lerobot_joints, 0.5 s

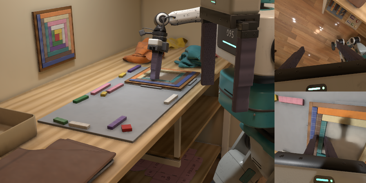R joints 81 118 -87 116 -74 74 33, 267 -495 37, 18 23 -96, -59 -76 -29, 30. L joints -4 125 21 89 126 -103 11, 369 449 301, 0 0 -100, 0 -100 0, 128. Torso joints 273. Base. Camera 620 998 507, -17 -93 -33, -98 19 -2
{"right_j1.pos": 81.3, "right_j2.pos": 117.9, "right_j3.pos": -87.4, "right_j4.pos": 115.9, "right_j5.pos": -74.1, "right_j6.pos": 74.1, "right_j7.pos": 32.9, "right_grip.pos": 24, "left_j1.pos": -4.5, "left_j2.pos": 124.9, "left_j3.pos": 21.2, "left_j4.pos": 89.0, "left_j5.pos": 125.7, "left_j6.pos": -103.4, "left_j7.pos": 11.5, "left_grip.pos": 100, "t1.pos": 272.5, "forward.pos": 0.0, "left.pos": 0.0, "turn_left.pos": 0.0}

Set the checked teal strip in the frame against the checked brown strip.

{"right_j1.pos": 81.3, "right_j2.pos": 118.8, "right_j3.pos": -86.4, "right_j4.pos": 115.4, "right_j5.pos": -73.1, "right_j6.pos": 75.3, "right_j7.pos": 31.6, "right_grip.pos": 23, "left_j1.pos": -4.4, "left_j2.pos": 124.9, "left_j3.pos": 21.2, "left_j4.pos": 89.0, "left_j5.pos": 125.7, "left_j6.pos": -103.5, "left_j7.pos": 11.5, "left_grip.pos": 100, "t1.pos": 272.5, "forward.pos": 0.0, "left.pos": 0.1, "turn_left.pos": 0.0}
